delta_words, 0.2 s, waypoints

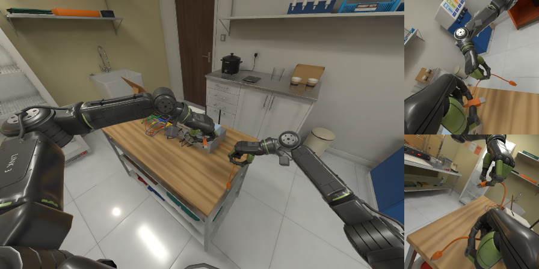R 133 458 365, -40 92 -5, -87 -36 35, 0, tips 18 38 105, 20 48 107, 7 46 62, -10 44 55, -22 42 51. L 11 355 392, 8 98 18, -99 10 -10, 4, tips 18 -33 107, 18 -58 109, 6 -45 63, -10 -43 56, -22 -42 51. Base. Head 16 39. Camera 628, 0 63 77, 100 0 0

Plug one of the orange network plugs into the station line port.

R left 13 down 10 away 13 tipaway 1 tipleft 1 open 1t501510494i502489491m500500500r500499501l500500500 L left 1 up 12 away 3 tipnear 2 ccw 1 close 4t503479486i505521486m500500500r500500500l500500500 B500500500
